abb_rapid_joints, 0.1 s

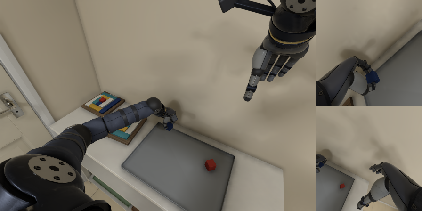R joints 114 9 -77 90 -103 100 -101, 506 54 1302, 0 0 -100, 100 0 0, 96, tips 15 -12 123, 21 106 124, 4 106 125, -13 107 122, -28 104 102. L joints 33 48 -37 87 42 -56 22, 608 349 890, 1 0 -100, -100 5 -1, 31, tips 15 -23 124, 23 -69 125, 7 -69 125, -10 -42 56, -22 -42 51. Torso joints 770. Base. Camera 118 51 1492, 62 47 -63, 60 -80 0
T_ROB_R: MoveAbsJ [114.1,8.8,-77.4,90.0,-102.9,100.4,-101.4], vmax, fine, tool0;
T_ROB_R: g_MoveTo 96.0;
T_ROB_R: Set_thumb [14.9,-12.0,123.1];
T_ROB_R: Set_index [21.1,105.6,124.2];
T_ROB_R: Set_middle [3.9,106.3,125.3];
T_ROB_R: Set_ring [-12.5,106.7,121.6];
T_ROB_R: Set_little [-28.2,104.4,102.2];
T_ROB_L: MoveAbsJ [32.5,48.5,-36.8,87.0,42.5,-55.8,21.9], vmax, fine, tool0;
T_ROB_L: g_MoveTo 31.1;
T_ROB_L: Set_thumb [15.1,-23.2,124.1];
T_ROB_L: Set_index [23.4,-69.4,125.4];
T_ROB_L: Set_middle [6.6,-69.3,125.3];
T_ROB_L: Set_ring [-9.9,-41.8,56.3];
T_ROB_L: Set_little [-22.0,-42.1,50.6];
Set_torso [770.1];
Set_base [0.0,0.0,0.0];

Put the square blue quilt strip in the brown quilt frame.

T_ROB_R: MoveAbsJ [114.1,8.9,-77.4,90.0,-102.9,100.4,-101.4], vmax, fine, tool0;
T_ROB_L: MoveAbsJ [29.5,53.7,-33.9,87.0,46.1,-53.5,20.9], vmax, fine, tool0;
T_ROB_L: g_MoveTo 16.4;
T_ROB_L: Set_thumb [16.0,-33.6,122.0];
T_ROB_L: Set_index [22.8,-63.9,124.3];
T_ROB_L: Set_middle [6.1,-64.4,124.1];
T_ROB_L: Set_ring [-10.0,-42.0,56.0];
T_ROB_L: Set_little [-21.5,-41.7,51.2];
